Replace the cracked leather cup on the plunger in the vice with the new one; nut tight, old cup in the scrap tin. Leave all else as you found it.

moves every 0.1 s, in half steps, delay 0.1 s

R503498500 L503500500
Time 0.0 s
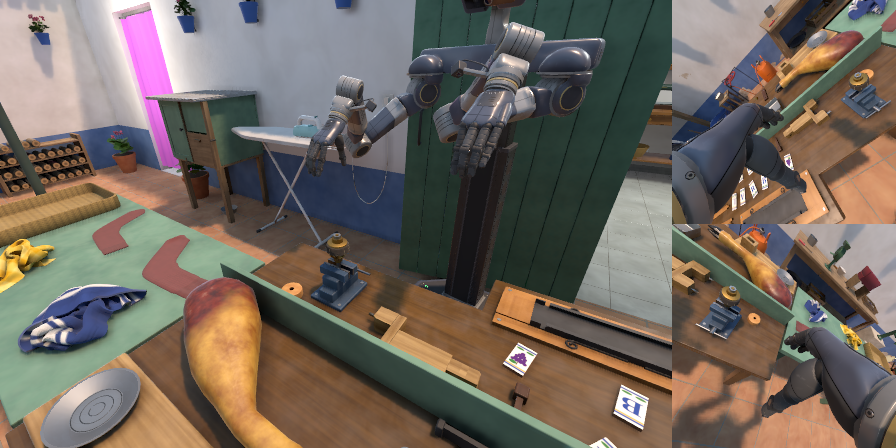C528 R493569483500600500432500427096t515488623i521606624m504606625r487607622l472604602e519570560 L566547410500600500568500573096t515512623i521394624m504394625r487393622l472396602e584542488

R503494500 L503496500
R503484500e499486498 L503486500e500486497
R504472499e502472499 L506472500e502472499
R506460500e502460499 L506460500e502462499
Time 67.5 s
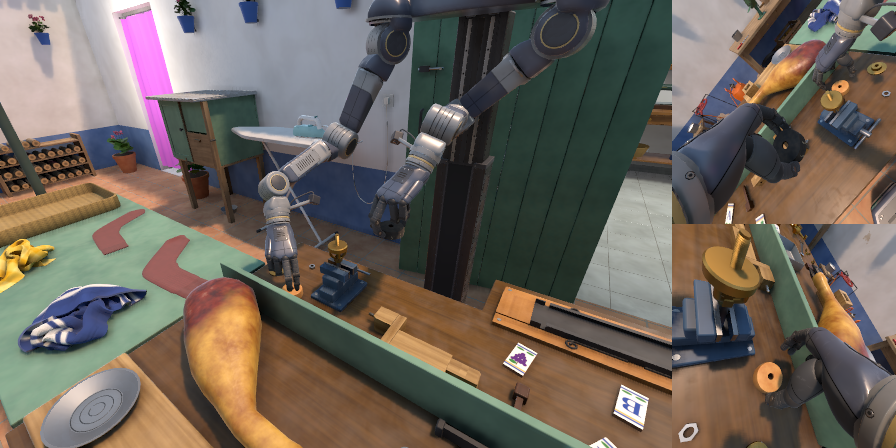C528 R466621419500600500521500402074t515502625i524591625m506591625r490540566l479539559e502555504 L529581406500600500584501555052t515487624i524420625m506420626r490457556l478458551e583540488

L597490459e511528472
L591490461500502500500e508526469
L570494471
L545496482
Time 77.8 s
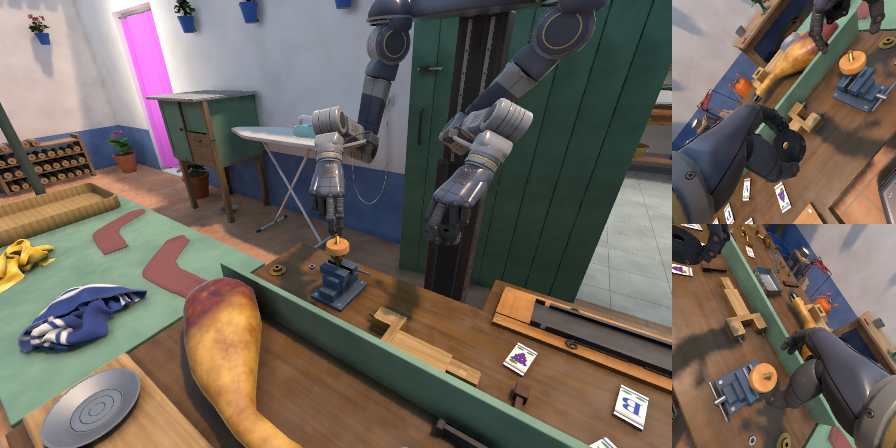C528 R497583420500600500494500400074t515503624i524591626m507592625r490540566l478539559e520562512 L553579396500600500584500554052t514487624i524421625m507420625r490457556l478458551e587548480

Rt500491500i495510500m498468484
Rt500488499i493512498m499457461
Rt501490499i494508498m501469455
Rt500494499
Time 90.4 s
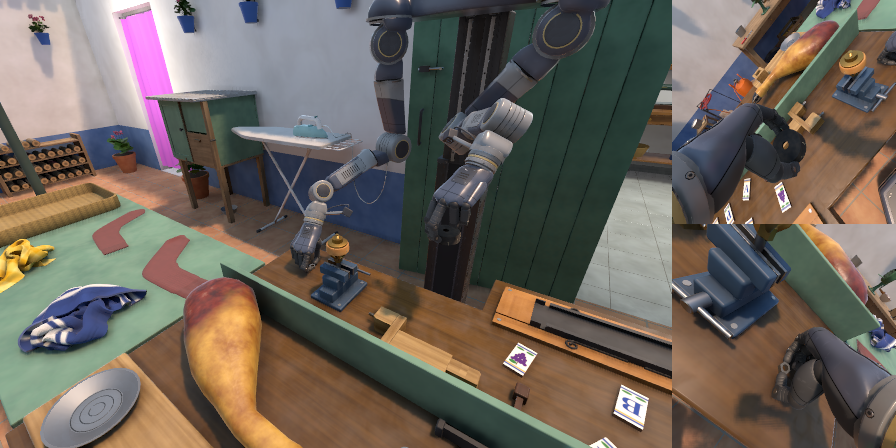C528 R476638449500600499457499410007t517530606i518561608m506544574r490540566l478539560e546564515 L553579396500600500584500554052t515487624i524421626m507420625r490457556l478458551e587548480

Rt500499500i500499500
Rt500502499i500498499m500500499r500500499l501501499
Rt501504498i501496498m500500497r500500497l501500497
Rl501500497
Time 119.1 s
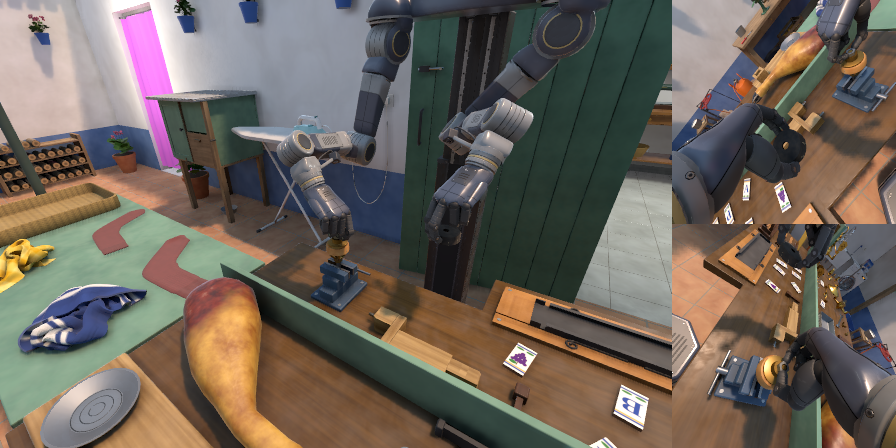C528 R496595419500600500561500421004t517532606i518560608m507543566r490541558l479540553e517561500 L553579396500600500584500554052t515488624i524421625m506421625r490457556l478458551e587548480

R501502504500598500500m500501498r499501499l500501499
R502500506500596500500
R504500505500596500500
R504502505501594502500
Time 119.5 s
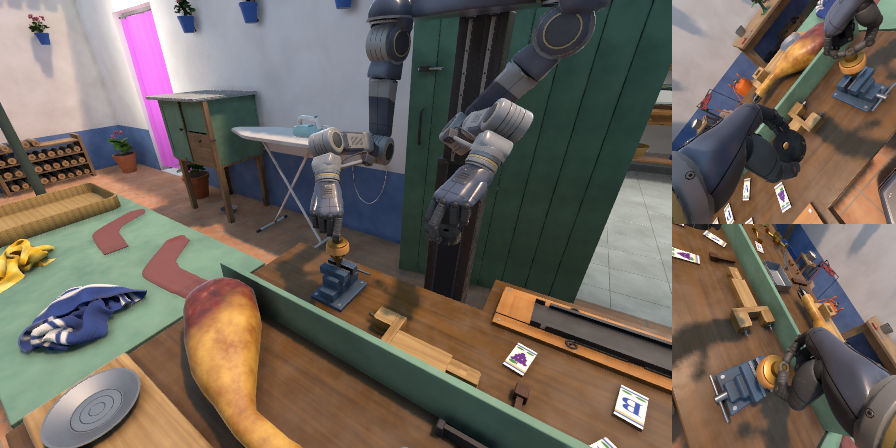C528 R496595420500600500490500400004t517533606i518560609m507544563r490542556l478541551e533565510 L554579396500600500584500554052t515488624i524421625m506421625r490457556l478458551e587548480

R504502505501590502500
R505502503500590500500
R505502503500590500500
R507502502501594502500
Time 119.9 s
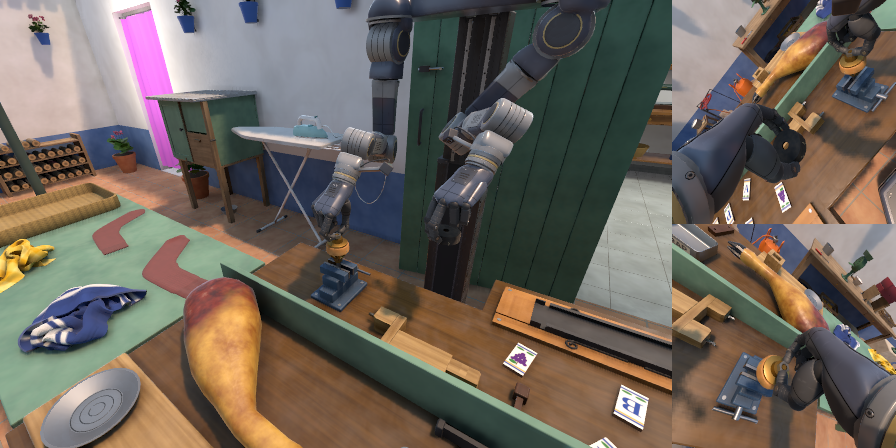C528 R496595421501600500428500431005t517533606i518560609m507544563r490542556l478542551e536565512 L553579396500600500584500554052t515488624i524421625m506421625r490457556l478458551e587548480

R507502502503598500500
R506502500502600499500
R506502500500600500500e463476408
R506500500500600500500
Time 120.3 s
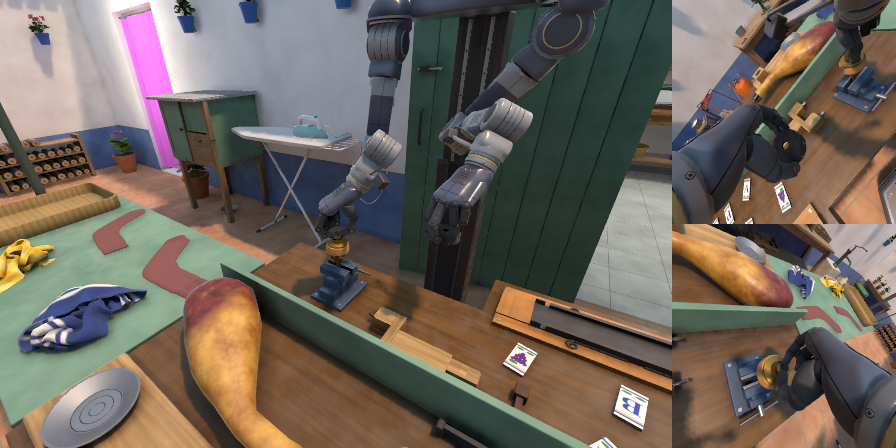C528 R496595421500600499400500497005t517533606i518560608m507544563r490542556l478542551e528563499 L553579396500600500584500554052t515488624i524421625m506421625r490457556l478458551e587548480

R504500499502598499500t501507497i502491495m500501500r500501500
R504500499502566499500t501503499i501496498
Rt500499500i500501500m500499500r500499500
R503500500502472499500t500498500i499502500m500499500r500499500
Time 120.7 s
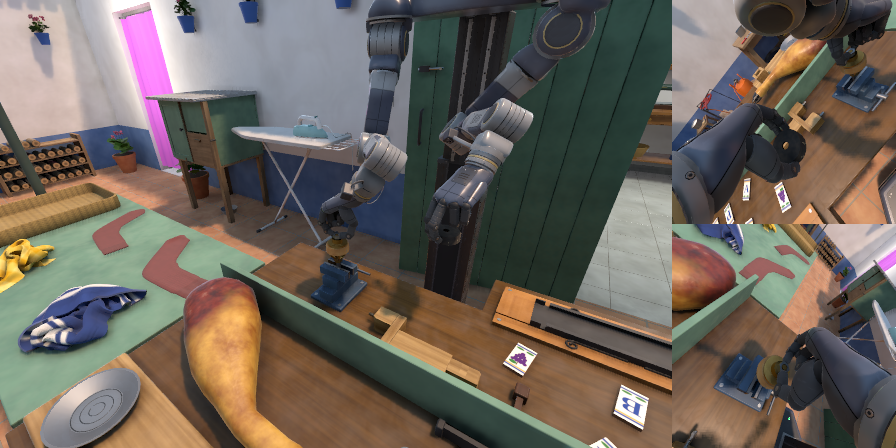C528 R497595421499600500419500559005t517533606i518560608m507545563r490542556l478542551e525557482 L553579396500600500584500554052t515488624i524421625m506421625r490457556l478458551e587548480

R501500502502426499500t500496502i499503500
R500500503500404500500t500495501i500504500
R500500503500398500500t500497499i499505499m500499504r500500503l500499503
R500500500500398500500t500499499m500499507r500499504
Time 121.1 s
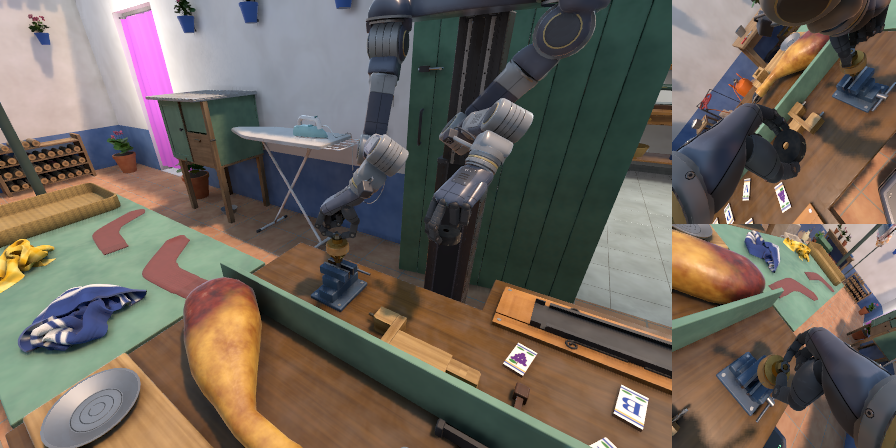C528 R497596421500600500402500519010t517528608i518564608m507544563r490541556l478542551e526561493 L553579396500600500584500554052t515488624i524421625m506421625r490457556l478458551e587548480

R500498500498400501500i500501499m500500508l501497504
R500498500498404501500m499500506r500499505l501499504
R500500500500406500500i500499500m499501504
R500500500500408500500m500500503r500500504l500500503
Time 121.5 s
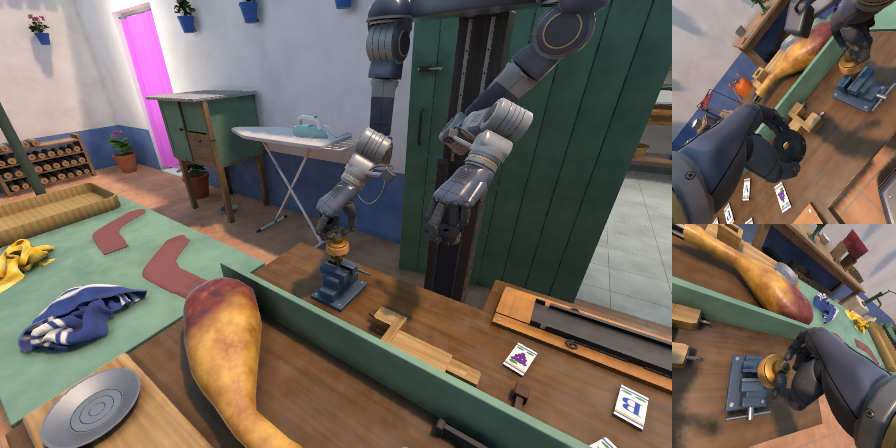C528 R496596421500600500416500446013t517527607i517567607m506543571r490540561l479539556e533565510 L553579396500600500584500554052t515488624i524421625m506421625r490457556l478458551e587548480

R497498500498412501500
R499498498498412501500m500500501r500500502l500500502
R500500500500408500500
R502500499500404500500
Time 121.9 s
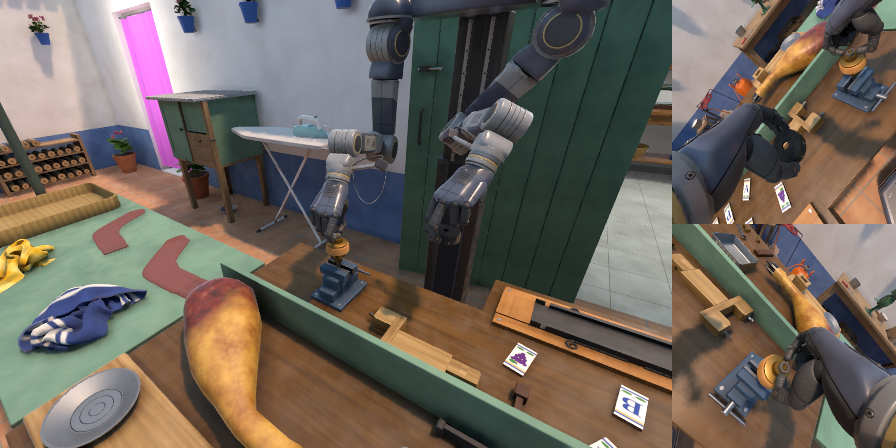C528 R496595420500600500469500405012t517527607i517567608m506543574r490540565l478539559e535565512 L553579396500600500584500554052t515488624i524421625m506421625r490457556l478458551e587548480

R502498499500400500500
R504498499500398500500
R504498499500398500500
R504500499500398500500e409466449
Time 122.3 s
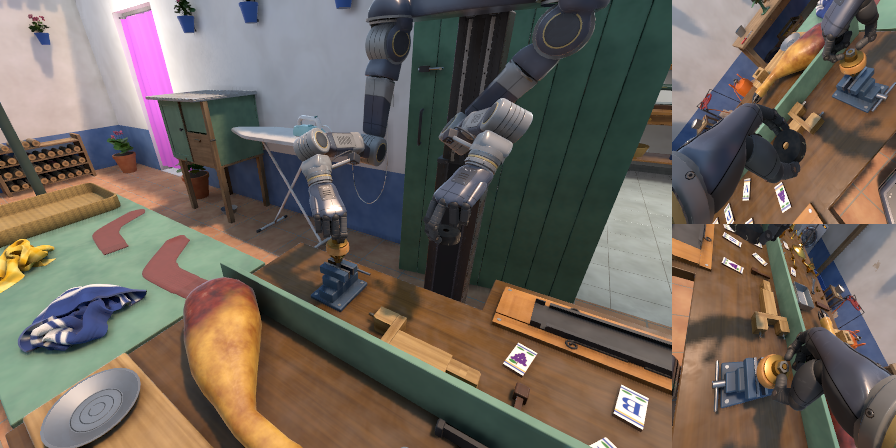C528 R496596420499600500542500409012t517527607i517567608m506543574r490540566l478539560e523563504 L553579396500600500584500554052t515488624i524421625m506421625r490457556l478458551e587548480

R504498499500400500500
R503498500500400500500
R506498500500398500500
R506498500500400500500
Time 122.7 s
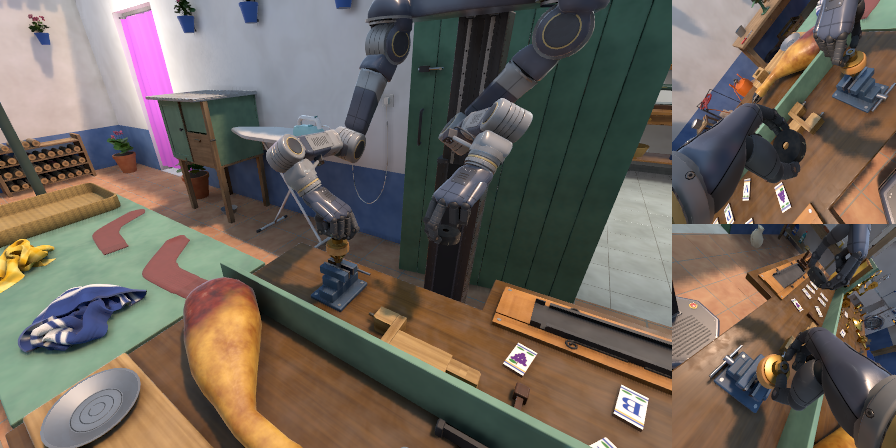C528 R496596419499600500593500464012t517527607i517567608m506543574r490540566l478539560e505554492 L553579396500600500584500554052t515488624i524421625m506421625r490457556l478458551e587548480

R506498500500400500500
R504498502500412500500t501505500i501495500
R504498502500450500500
R503500500500484500500t500504500i500495500
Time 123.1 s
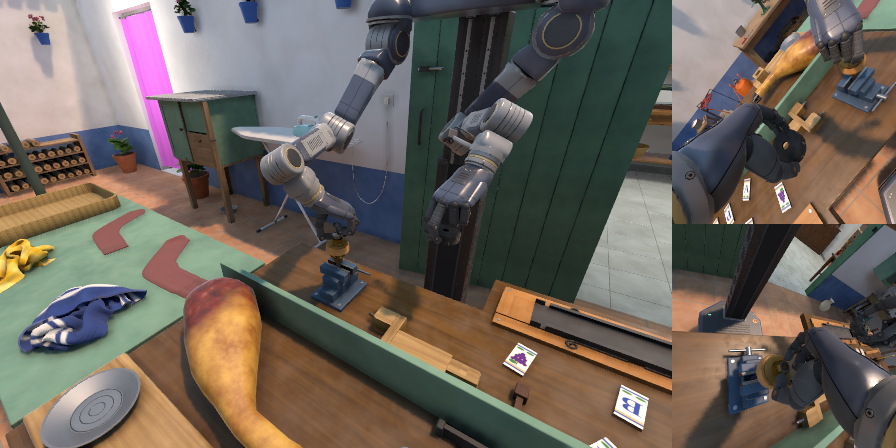C528 R497595419500600500593500536011t517528607i518565608m506543574r490540566l478539560e498542477 L553579396500600500584500554052t515488624i524421625m506421625r490457556l478458551e587548480

Ri500495500
Rt500497500i500499500
Rt500501498i501496498m500500499r500500499l501500499
R501500502t501506497i502493496m500500497r500500497l501500497
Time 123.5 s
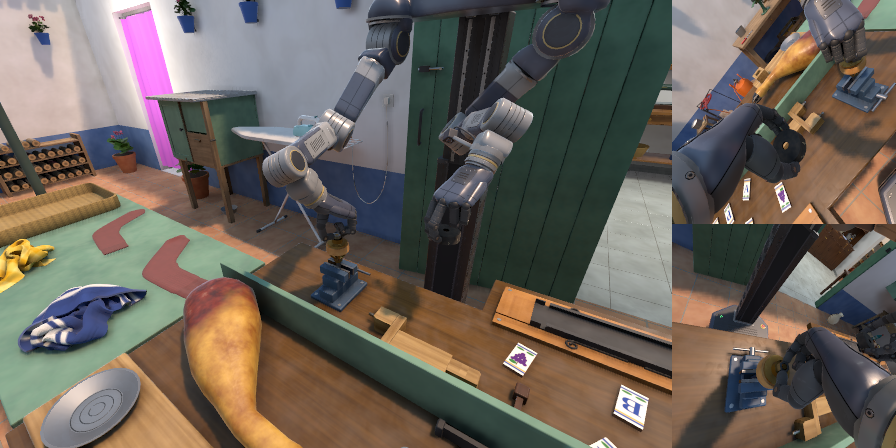C528 R497595419500600500590500543006t517531607i518561608m506543574r490540566l478539560e498541475 L553579396500600500584500554052t515488624i524421625m506421625r490457556l478458551e587548480

Rt501508496i502491495m500500497
R500498503500512500500m500500497r500500497l501500497
R500498503500550500500t500509496i501489495m500500497r500500497
R498498501500586500500m500500497r500500497l500500498
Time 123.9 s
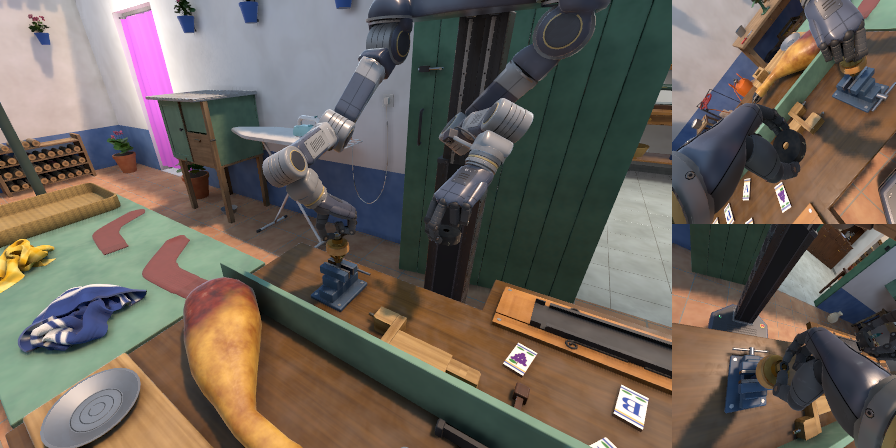C528 R497596419500600500592500540004t518532605i519561608m506543571r490540563l479539556e498542476 L554579396500600500584500554052t515488624i524421625m506421625r490457556l478458551e587548480

R500500503500600500500t501509496m500500497r500500497l500500498
R500500503498600501500m500500497r500500497l500500498
R500500503500600500500
R500500503500600500500m500500497r500501498l500501498
